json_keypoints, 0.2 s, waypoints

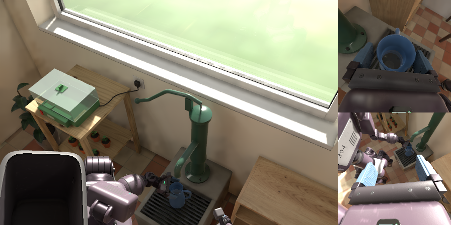R 499 -64 1147, -32 78 -54, 92 39 2, 94. L 486 397 486, 82 -31 -48, -36 -93 -1, 94. Camera 352 -381 2127, 11 63 -77, 98 -22 -5
{"right": {"points": [537.2, -157.9, 1211.3, 446.5, -86.2, 1145.9, 551.5, -41.9, 1148.2]}, "left": {"points": [387.9, 434.0, 543.3, 465.8, 343.4, 485.2, 507.0, 449.7, 486.5]}}

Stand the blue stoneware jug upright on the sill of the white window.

{"right": {"points": [536.8, -157.8, 1211.6, 446.2, -86.2, 1146.1, 551.1, -41.8, 1148.5]}, "left": {"points": [387.9, 434.0, 543.2, 473.0, 362.0, 485.4, 499.7, 431.0, 486.3]}}
